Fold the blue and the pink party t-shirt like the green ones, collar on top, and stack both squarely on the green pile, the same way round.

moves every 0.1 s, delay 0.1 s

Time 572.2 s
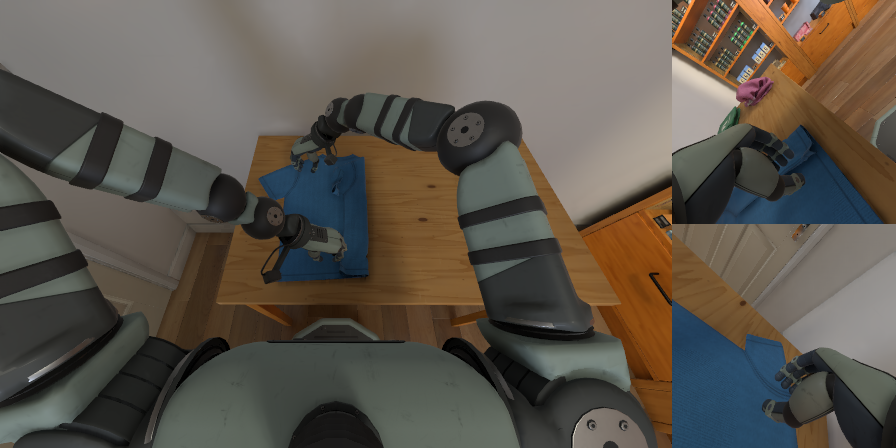C560 R479620365500600500403500525026t512520604i518559606m503558605r489559602e544548307 L494621295500600500401500490021t513477604i518444605m503444605r490444602e428517285 E500560

R513499501t501502500i500497500m500499500 L484497508e481503496
R524500504t501507499i500495499m500498500r500498500 L469494518500499500500e467504489
R530501507500499500500t500502501i500499500 L460493524500498500500e464505484
R532501507t500504499i500496499r500498500 L456494526500498501500e467505483
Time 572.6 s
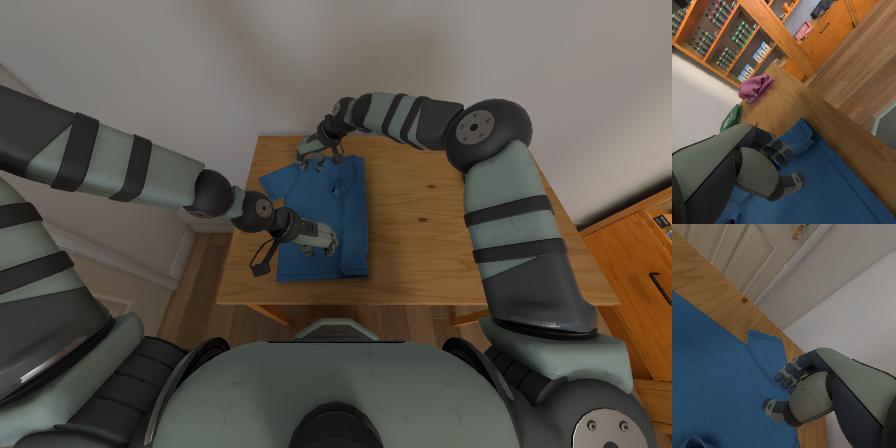C560 R484620366500600500403500525022t513522604i518556605m503558605r489558602e548547307 L488620299501600500401501489021t513477604i518444605m503444605r490444602e420518283 E500560

R533501507500498500500t500498501i500501500m500499500 L456494528500498501500
R533502507t500502500i500498500r500497500 L456494531500498501500
R532503507500499500500t501510498i500495499m500497499 L458495533500497501500
R530504506500498500500t500501500i500498500m500497500r500497500 L460497535500497500500
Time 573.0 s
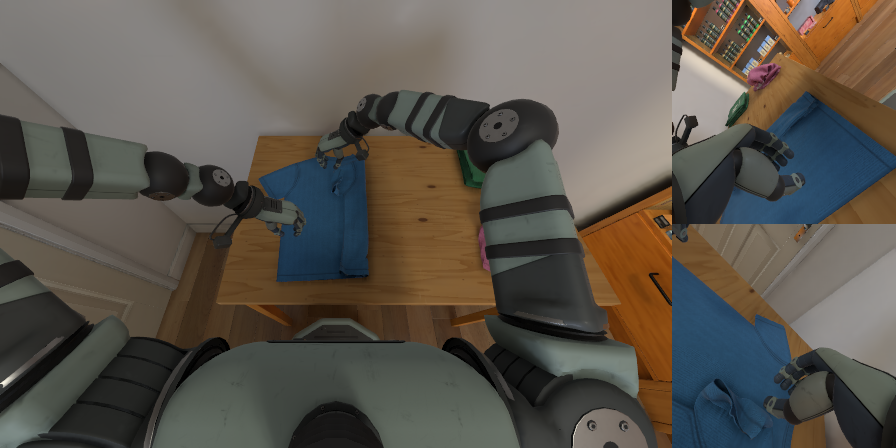C560 R498621369500600500403500523019t513524604i518555605m503556605r489556602e556548307 L469618312500600500401500486021t513477604i518444605m503444605r490444602e408520275 E500560

R527505505t500502500i500499500m500499500 L465498536500497500500
R523505505500498500500t500507498i500496499m500497499 L471499537500497501500
R520507505t500498500i500501500m500501500 L476500538
R518510503500498500500t500504499i500498500m500498500 L480501539
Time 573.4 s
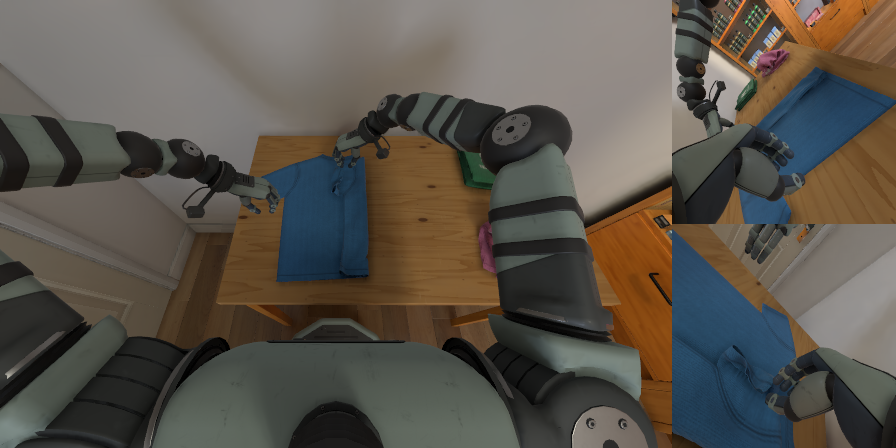C560 R509623372500600500402500520011t513529604i518551605m503553605r489553602e561550307 L454617328500600500402500482021t513477604i518444605m503444605r490444602e404524276 E500560

R514512502500498500500t499495502i500503501m500500501 L483503538500500500500
R510512502501498500500 L485505537
R505512500t500496501 L487506536
R502510499500499500500 L488507535
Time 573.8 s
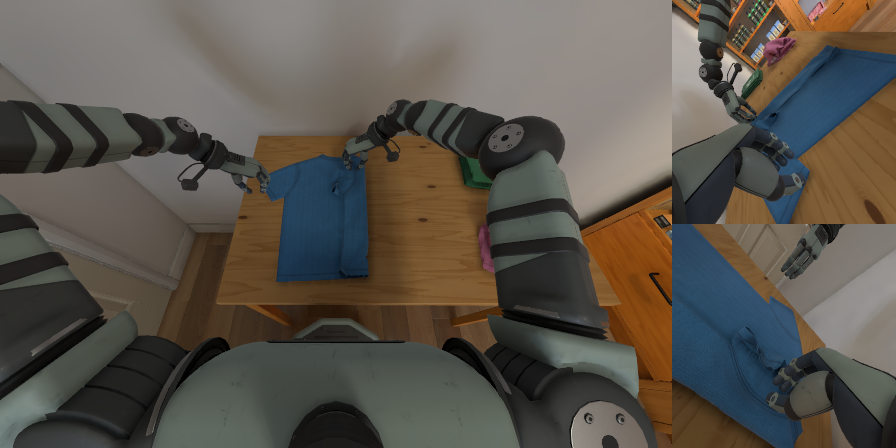C560 R515629374500600500401500517012t512528604i518552605m503553605r489553602e563554308 L446618345500600500402500482021t513477604i518444605m503444605r490444602e406531285 E500560

R499509498 L491507533
R498508499 L493508530
R496507499 L496508528
R495506498 L498508524
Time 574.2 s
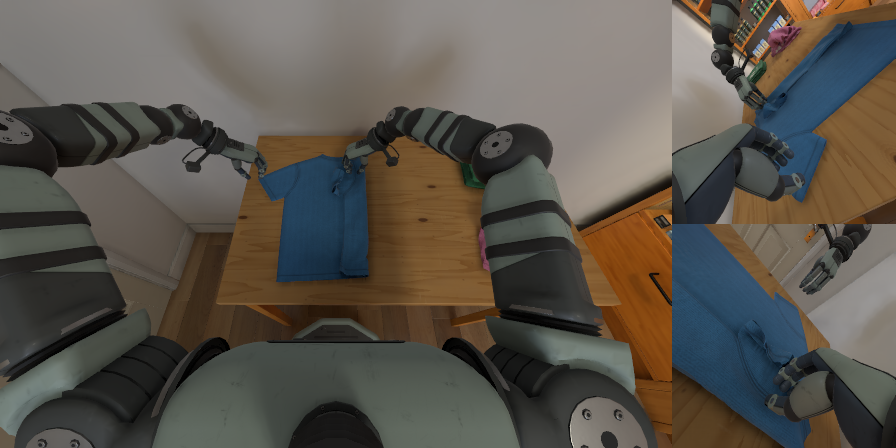C560 R515633374500600500401500516014t513526604i518552605m503553605r489553602e562557309 L442622360500600500402500482021t513477604i518444605m503444605r490444602e410541294 E500560

R492503498 L500505514
R489500498 L501503504
R486499497500501500500 L501502499
R485499497 L501502498
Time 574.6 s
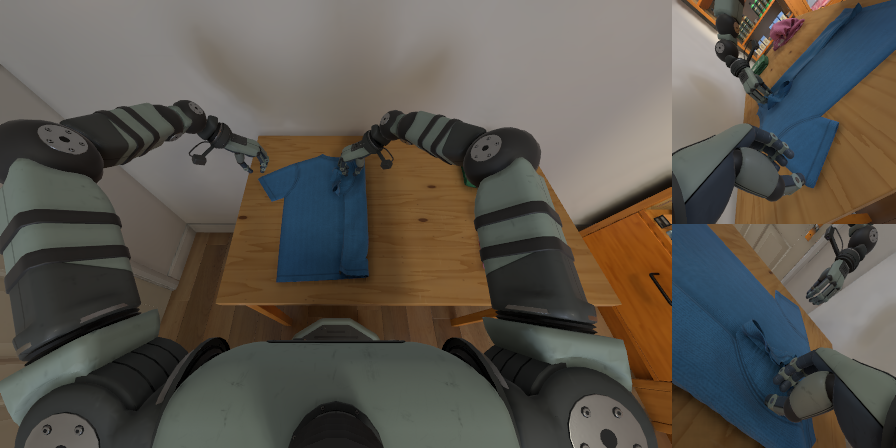C560 R511635373500600500401500516014t513526604i518552605m503553605r489553602e559559309 L441624367500600500402500482021t513477604i518444605m503444605r490444602e412548298 E500560

R484499497 L502503499
R483499498 L502503499
R482499498500501500500 L502503499
R481499497 L502503499
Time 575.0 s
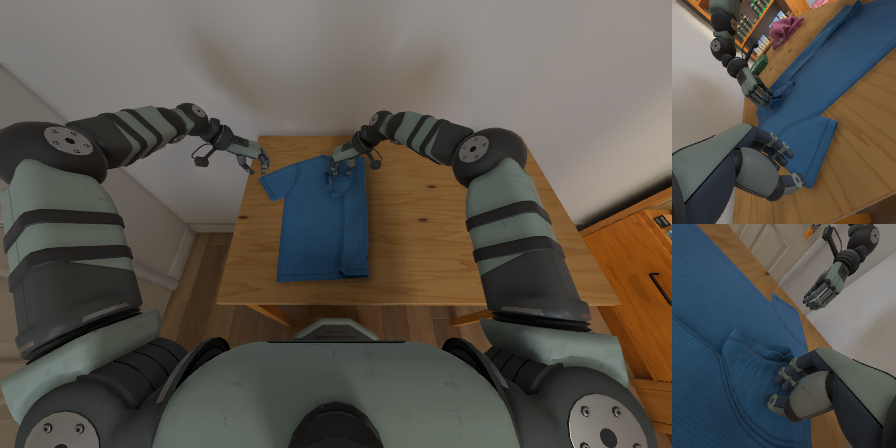C560 R504635373500600500402500517014t513526604i518552605m503553605r489553602e555560309 L442626367500600500402500482021t513477604i518444605m503444605r490444602e413549299 E500560

R481499497501501500500 L502503499
R481499498 L502503500
R481499498 L503503500
R482499498500501501500 L503503499
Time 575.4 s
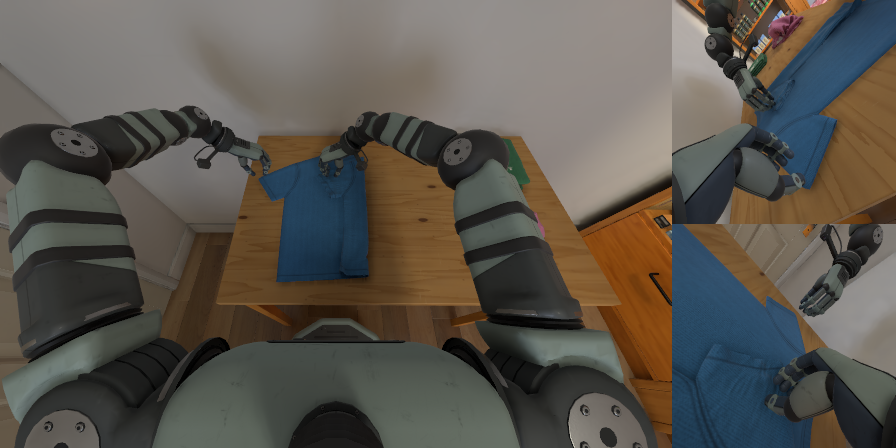C560 R495635373500600500402500519014t513526604i518552605m503553605r489553602e549560310 L442628367500600500402500482021t513477604i518444605m503444605r490444602e413551299 E500560

R484499497 L502503499
R486499497500501500500 L502503499
R487500497 L502502499
R489500498 L502501499
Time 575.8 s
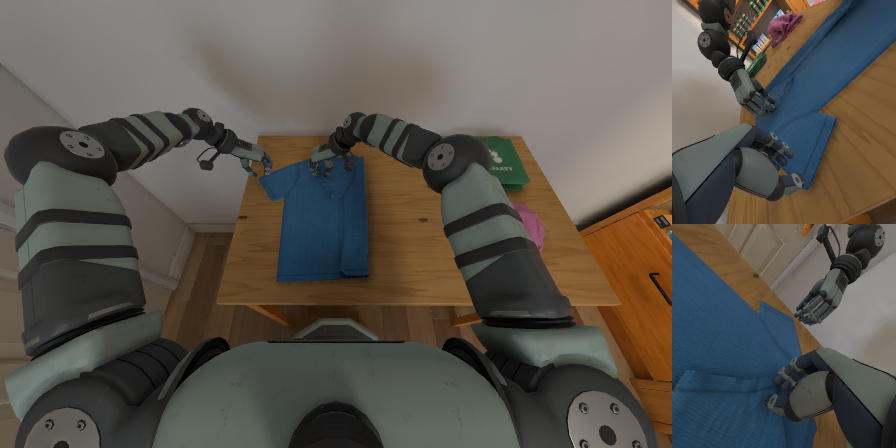C560 R488635373500600500402500520014t513526604i518552605m503553605r489553602e544562309 L443629368500600500402500482021t513477604i518444605m503444605r490444602e414552300 E500560

R494499498 L501500499
hold
hold
R501499499
